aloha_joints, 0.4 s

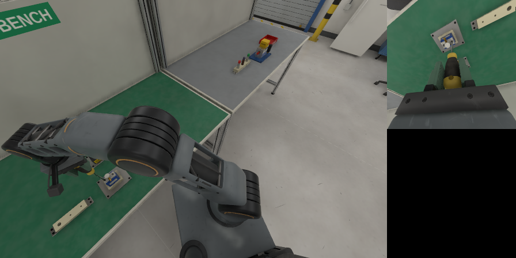R joints -65 36 77 0 68 49, 284 486 235, 0 -1 -100, -28 96 -1, 31. Torso joints 540. Base. Camera 9 148 737, 55 -15 -82, -26 -97 0
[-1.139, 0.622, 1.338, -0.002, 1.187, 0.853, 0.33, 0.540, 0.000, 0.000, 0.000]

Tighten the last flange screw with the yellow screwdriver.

[-1.139, 0.647, 1.300, 0.003, 1.201, 1.769, 0.23, 0.540, 0.000, 0.000, 0.000]
